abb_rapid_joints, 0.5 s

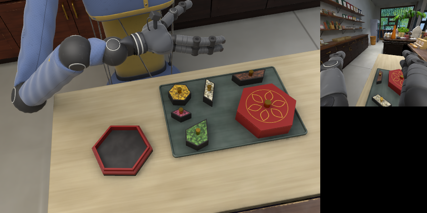R joints 46 24 -30 122 -60 16 165, 582 153 1108, -21 98 -7, 98 21 -7, 152, tips 0 -92 177, 15 90 178, -15 90 178. Torso joints 575. Camera 1248 -72 1693, -58 7 -81, 22 97 -7
MoveAbsJ [45.9,24.2,-30.2,121.7,-60.3,16.5,164.7], vmax, fine, tool0;
g_MoveTo 152.3;
Set_thumb [0.0,-91.7,176.7];
Set_index [15.2,90.1,178.2];
Set_middle [-15.2,90.1,178.2];
Set_torso [575.1];

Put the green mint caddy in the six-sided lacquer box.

MoveAbsJ [50.9,25.2,-32.0,118.9,-63.9,17.2,162.6], vmax, fine, tool0;
g_MoveTo 133.8;
Set_thumb [0.0,-78.4,177.0];
Set_index [15.2,76.6,178.6];
Set_middle [-15.2,76.6,178.6];
